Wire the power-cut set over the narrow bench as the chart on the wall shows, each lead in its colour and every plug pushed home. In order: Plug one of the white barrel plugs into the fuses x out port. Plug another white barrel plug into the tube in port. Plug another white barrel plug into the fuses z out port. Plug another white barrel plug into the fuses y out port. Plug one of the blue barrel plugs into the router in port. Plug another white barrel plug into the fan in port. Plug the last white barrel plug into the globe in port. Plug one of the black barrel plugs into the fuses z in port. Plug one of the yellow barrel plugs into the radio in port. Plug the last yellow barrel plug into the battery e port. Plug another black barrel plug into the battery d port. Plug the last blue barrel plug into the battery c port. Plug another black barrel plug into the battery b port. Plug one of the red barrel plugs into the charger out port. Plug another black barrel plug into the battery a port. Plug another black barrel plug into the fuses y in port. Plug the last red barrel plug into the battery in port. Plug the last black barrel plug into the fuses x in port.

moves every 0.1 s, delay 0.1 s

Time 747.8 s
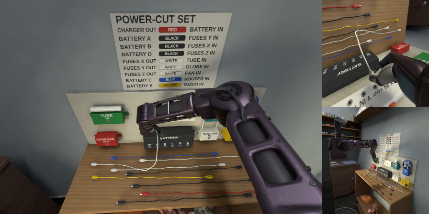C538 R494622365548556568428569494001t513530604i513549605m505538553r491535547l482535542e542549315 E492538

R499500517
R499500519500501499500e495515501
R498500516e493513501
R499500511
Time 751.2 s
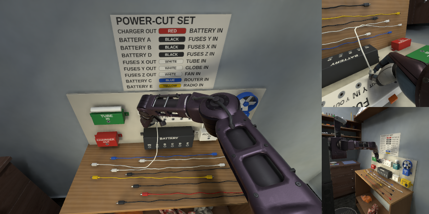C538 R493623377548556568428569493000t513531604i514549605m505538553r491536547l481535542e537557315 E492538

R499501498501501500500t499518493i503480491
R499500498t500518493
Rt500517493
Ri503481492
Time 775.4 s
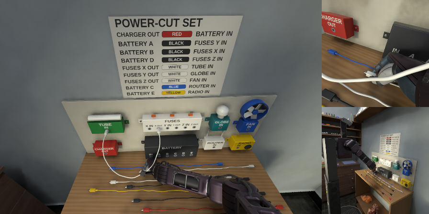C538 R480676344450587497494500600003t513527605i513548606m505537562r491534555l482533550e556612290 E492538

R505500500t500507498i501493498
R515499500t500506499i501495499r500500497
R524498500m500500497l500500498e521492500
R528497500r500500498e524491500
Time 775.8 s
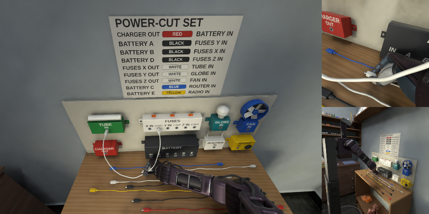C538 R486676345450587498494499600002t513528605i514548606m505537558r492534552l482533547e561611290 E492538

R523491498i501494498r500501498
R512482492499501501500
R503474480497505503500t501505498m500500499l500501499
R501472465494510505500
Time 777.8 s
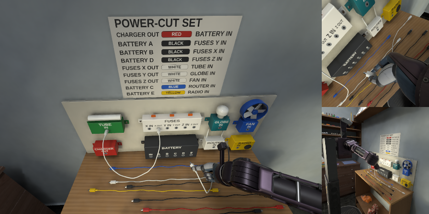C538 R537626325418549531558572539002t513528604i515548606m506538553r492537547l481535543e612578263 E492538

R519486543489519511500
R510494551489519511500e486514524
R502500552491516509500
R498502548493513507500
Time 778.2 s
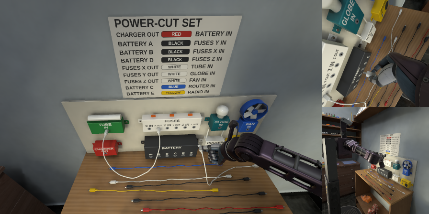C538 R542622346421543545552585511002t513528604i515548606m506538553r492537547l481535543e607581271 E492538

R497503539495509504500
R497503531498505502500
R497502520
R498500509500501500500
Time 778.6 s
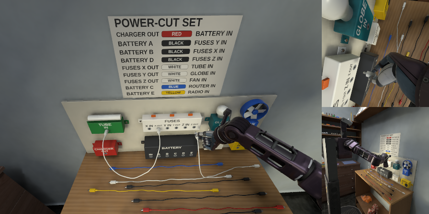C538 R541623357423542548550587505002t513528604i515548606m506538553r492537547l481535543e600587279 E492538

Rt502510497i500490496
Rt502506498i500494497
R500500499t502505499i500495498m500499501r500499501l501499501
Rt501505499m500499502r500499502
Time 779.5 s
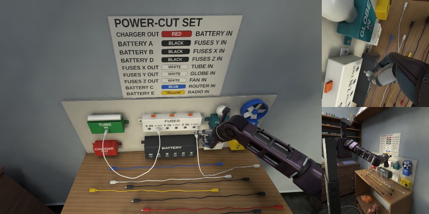C538 R541623358423542548550586505002t514528604i513548606m506537556r492535550l482534545e600587280 E492538

R499500514502496500500
R499500512
R498500508
R498500506
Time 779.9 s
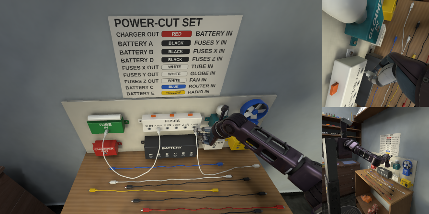C538 R541624363421541546550586508002t514528604i513548606m506537556r492535550l482534545e597588282 E492538

R499499505
R499499503
Rt500505498
Rt500507498i501492497
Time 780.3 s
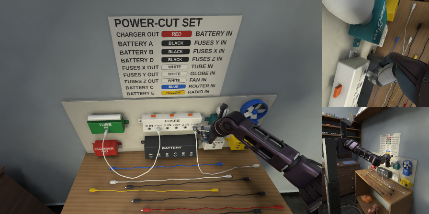C538 R541624364421541546550586508002t513528604i513549606m506537556r492535550l482534545e596589284 E492538

Rt501508498i502491497m500500499r500501499l500500499
Rt502511497i502488496
Rt503520492i504479490
R498498501499501500500t505530485i507469482
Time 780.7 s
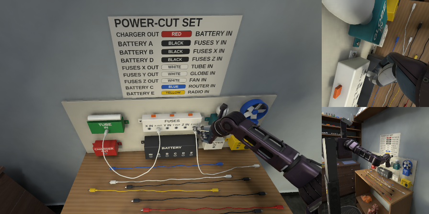C538 R541624364421541546550586508001t512529604i513548606m506537555r492536549l482534544e596589284 E492538

R498497503496502500500t505531483i507468480m500500499r499500499l500501499
R497497504494503499500t505531483i507467480m500501498
R497497505494504499500r500501498
R496497506494504500500
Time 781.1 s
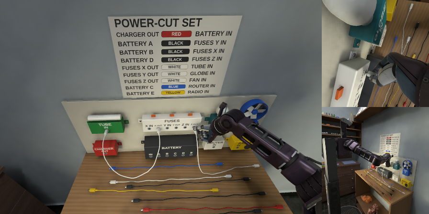C538 R540623365423545546551586501000t512531603i513549606m506538553r491536548l482535543e594588286 E492538

R497497507496503500500t506529484i508466478
R497497508
R496498509
R496498509
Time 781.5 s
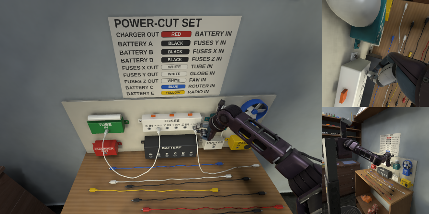C538 R540623367425547546551586496000t511531603i513549606m506538553r492536547l482535543e591588289 E492538

R496497507
hold
Rt508527486i508465479
hold
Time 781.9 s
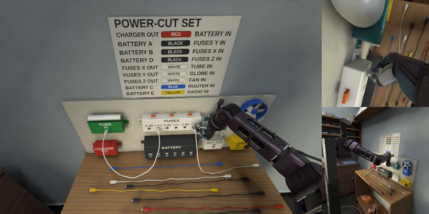C538 R540623368425547546551586495000t511532603i513550606m506538553r492536547l482535543e591588290 E492538

hold
R498500503505498501500t507525488i507467481
R499502499508496501500t507521490i506470484
R500503497509495501500t507519492i506473486
R500503497507496500500t505518492i505475488
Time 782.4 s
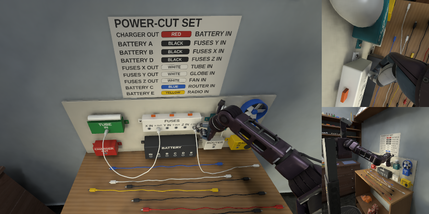C538 R540623366422543546550586504000t513530604i513549606m506538553r492536547l482535543e594589286 E492538

R499502497504498500500t504518493i505477489
Rt502516494i503482492
Rt501509497i502489496m500500499l500500499
Rt501511496i502487495
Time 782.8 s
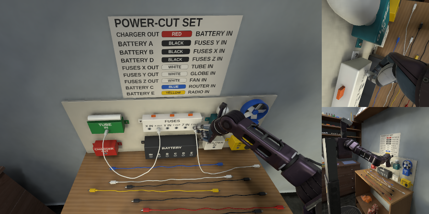C538 R541624366421541546550586508002t515528604i515547606m506538553r492536547l482535543e595589284 E492538

Rt499508498i499490497
Rt500504499i500495498
Rt500501500i501500500m500500501l500500501
R499500498t500499500i501502500
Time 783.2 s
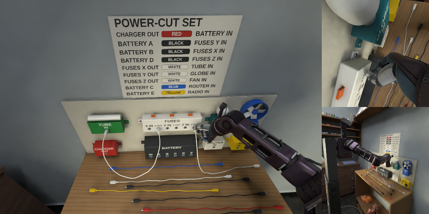C538 R540624366421541546550586508004t515527604i515548606m506538553r492536547l481535543e595589284 E492538

Rt501497500i501504500
R503498495t499494500i500509500m500499502r500500501l500500501
R509493488501499499500t498494500i499507500m500499505r500497503l501498504
R510490476502497498500t498498500i498505500m500498506r500499504l501499503
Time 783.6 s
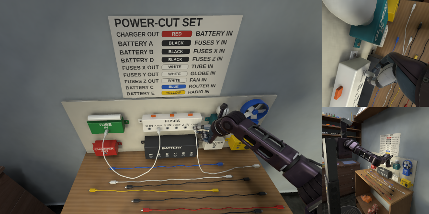C538 R542623363422541546550586508012t514522605i515556606m506537555r492536548l481534544e597588282 E492538

R503490463504493496500m500499506r500498506l501499504
R493492453507489494500i499500500m499500504l500499503e525481473
R485494448509484491500t499501500r500499504l500499503
R481496447510482490500m500500502
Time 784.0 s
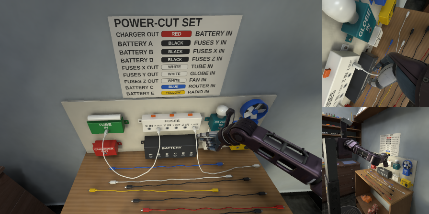C538 R541620347419544539555580523012t513522605i513557606m505536561r492534554l482533549e607581273 E492538

R479497450510482490500m500500501
R480498454509484491500
R482498460507486492500
R485498467505490494500
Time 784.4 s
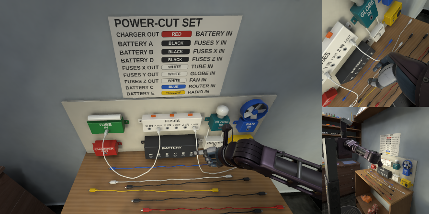C538 R535619328418550527557569545012t513522605i513557606m505536562r492534555l482533550e611577266 E492538

R487499473503493497500
R491499482502496498500
hold
R498500498
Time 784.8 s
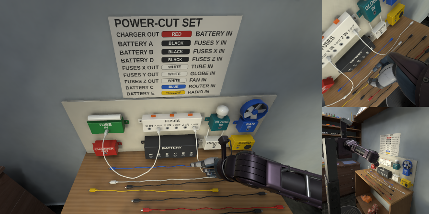C538 R532619320418552524556565551012t513522605i513557606m505536562r492534555l482533550e612577265 E492538

hold
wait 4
R498500500
hold
hold
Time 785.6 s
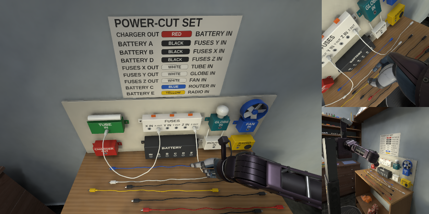C538 R531619320418552524556565551012t513522605i513557606m505536562r492534555l482533550e612577265 E492538

hold
B500504500
B501516500
B503532500
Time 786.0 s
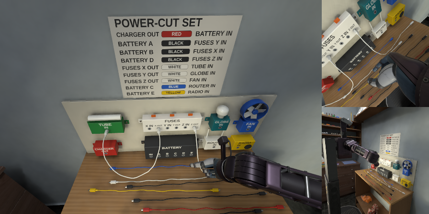C538 R530619320418552524556565551012t513522605i513557606m505536562r492534555l482533550e611577265 E492538

B504545501
B504551501
B503550501
B503541500
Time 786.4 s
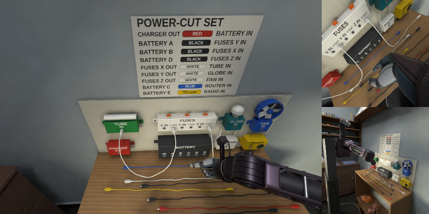C538 R532619320418552524556565551012t513522605i513557606m505536562r492534555l482533550e616577265 E492538

B502526500
hold
hold
hold
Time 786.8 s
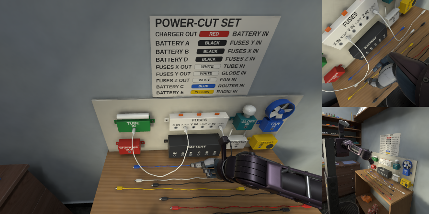C538 R532619320418552524556565551012t513522605i513557606m505536562r492534555l482533550e613577264 E492538

hold
hold
hold
hold
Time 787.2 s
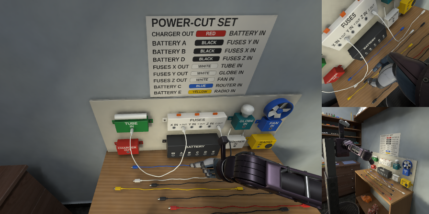C538 R531619320418552524556565551012t513522605i513557606m505536562r492534555l482533550e612577265 E492538

hold
hold
hold
hold
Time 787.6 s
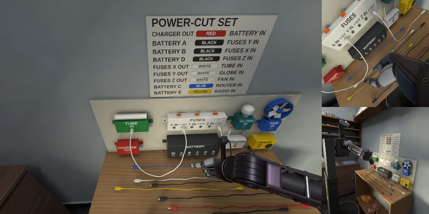C538 R531619320418552524556565551012t513522605i513557606m505536562r492534555l482533550e612577265 E492538

R488506499501499499500
R476514499502497498500
R463523498504492495500
R455527498507488493500
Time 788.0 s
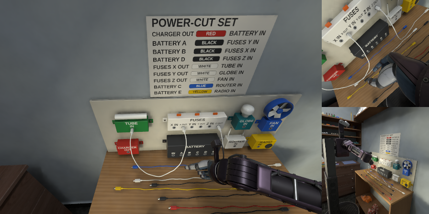C538 R523624319418554521555562556012t513522605i513557606m505536562r492534555l482533550e606587269 E492538

R450529498510483490500
R448529498512480488500e461539519
R450528498513478487500e462531519
R453527497513479487500e464525516
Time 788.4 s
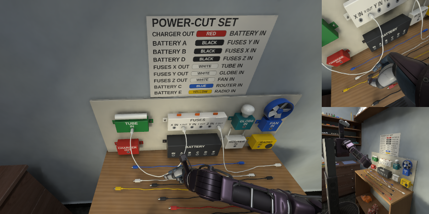C538 R504636318423563509545544578012t513522605i513557606m505536562r492534555l482533550e591603276 E492538

R455527498513479487500
R456528498513478487500
R458532499513478487500
R462536501512479487500
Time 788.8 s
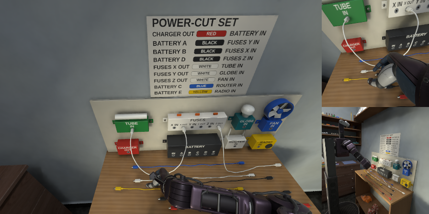C538 R487648316434575500525521594012t513522605i513557606m505536562r492534555l482533550e576612280 E492538

R472541508512479488500e474506511
R484544516511480489500e481501512
R494537527509484491500e485496514
R497524534507489493500e486493516
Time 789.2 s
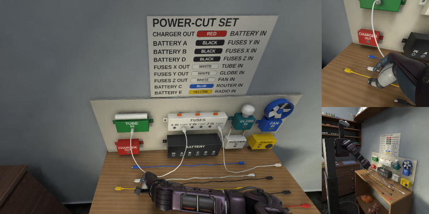C538 R479665322447584497500504600012t513522605i513557606m505536562r492534555l482533550e567613285 E492538

R499513534504493496500
R499507527502497498500
R500502515
R500500505
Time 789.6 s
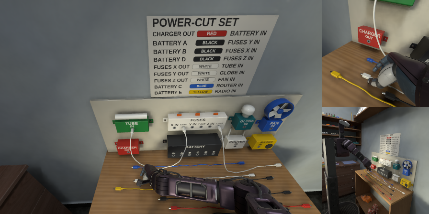C538 R479669333450587497494500600012t513522605i513557606m505536562r492534555l482533550e563610289 E492538

hold
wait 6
R499500499
hold
hold
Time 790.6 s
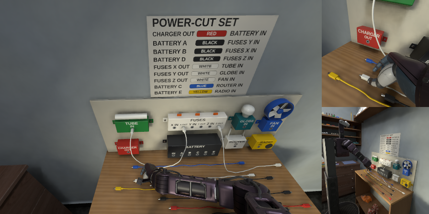C538 R479669333450587497494500600012t513522605i513557606m505536562r492534555l482533550e563611289 E492538

R494508499
R490517498
R489518498
R492513498t500505500i500494500
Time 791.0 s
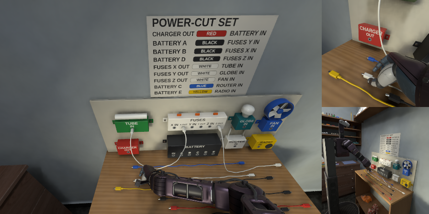C538 R476674332450587497494500600011t513522605i513557606m505536562r492534555l482533550e559613288 E492538

R495507499
R497504499t500505500i500493500
R499502500t500505500i501493500
Rt500505500i501493500
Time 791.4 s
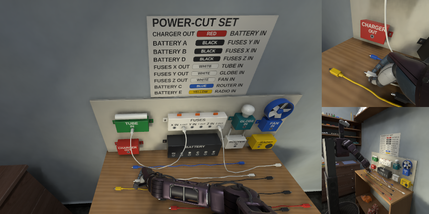C538 R475676332450587497494500600003t513527605i513549607m505536562r492534555l482533550e557614287 E492538

R499500499t500502499i501495498
Rt500509498i501489497m500500499
Rt501514496i502485495m500500497r500500498l501500498
Rt501516495i502484494
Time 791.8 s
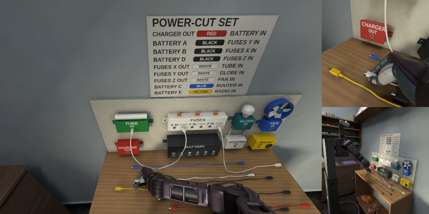C538 R475676332450587497494500600001t512528605i513548606m505536561r492534555l482533549e557614287 E492538

R499493497i503484494m500500497r500500497
R499480493499502500500m500500497l501500498e509494504
R501469482498506502500r500500498e516495500
R504464467496510504500e520501491
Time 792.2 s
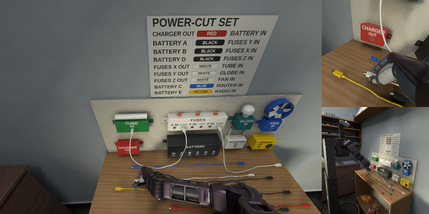C538 R475667327448586498499502600001t511528605i515547607m505536557r492533552l483533546e560613288 E492538

R515462462494514506500m500500497r500500498l500500498e527503483
R533463469493518507500e537499480
R548465481492521509500e545492480
R556468492491523510500m500501498r500501498l500501499e547486481
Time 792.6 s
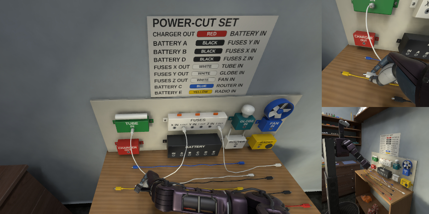C538 R487654318441581503520511597001t511529605i515547607m505536554r492533550l483533545e575612281 E492538

R556470498490524510500e544482482
R555472500490524509500e541478483
R552473501490524509500e539475484
R551474501491524510500r499501499l500501499e537472484
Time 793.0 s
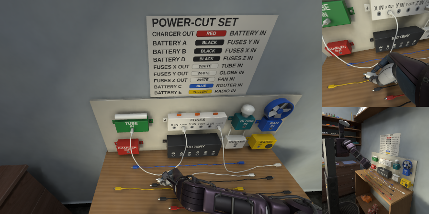C538 R508643318434574513548528583001t511529605i515547607m505537553r492534548l482534544e591604275 E492538

R551473502491525510500
R551473501490524510500
R551472502490524510500
R552473505490524509500
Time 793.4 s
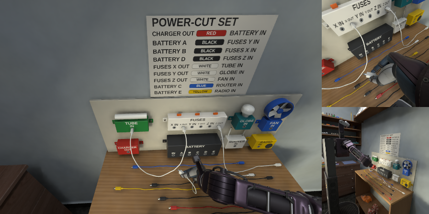C538 R532630320430566528568548555001t511529605i515547607m505537553r491535548l482535543e605590268 E492538

R550474514490524509500
R546476527491524509500
R536482542492523509500
R523490555492521508500e489506521
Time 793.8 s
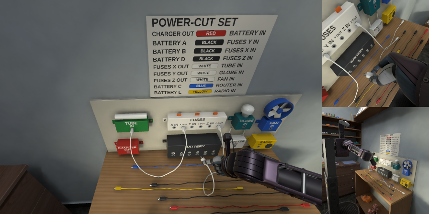C538 R547622331433562541574561528001t510529605i515547607m505537553r491535548l482535543e611577266 E492538

R509497558493517507500
R501501555494514505500e475519535
R497504545496509503500e478511531
R496503535498505501500e483504525
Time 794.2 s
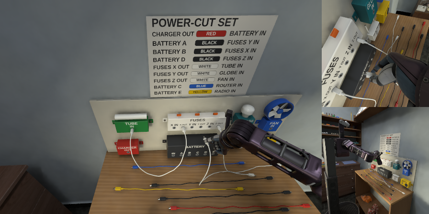C538 R550622352437561548572569507001t510529605i515547607m505537553r491535548l482535543e603584278 E492538

R497502523500502500500e489501516
Re495500507
R499500502
hold
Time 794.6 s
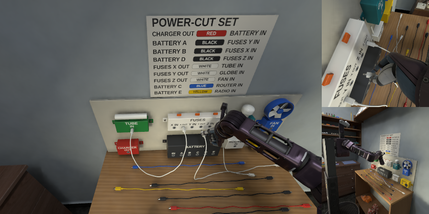C538 R549623358437561548572569506001t510529605i515547607m505537553r491535548l482535543e599584282 E492538

hold
hold
hold
hold
hold
